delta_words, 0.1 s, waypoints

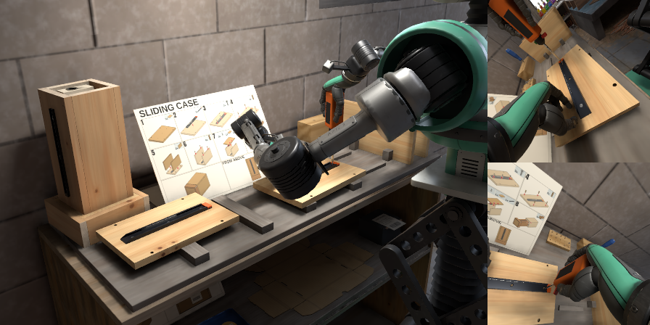R 248 410 1341, -4 100 4, -41 -5 91, 36, tips 17 19 125, 20 71 126, 4 70 125, -12 69 122, -28 66 109. L 89 561 1220, 3 100 4, -73 5 -69, 10, tips 16 -29 124, 15 -64 125, 6 -44 74, -10 -40 66, -21 -39 60. Base. Camera 1454, -1 38 92, 100 3 0

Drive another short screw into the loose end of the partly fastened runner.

R up 2 near 1 ccw 17 close 15t500524494i500486497m500494498r500498499l500500500 L down 8 near 1 tipaway 0 open 1t498501501i499499499m500500499l500500500 B500500500
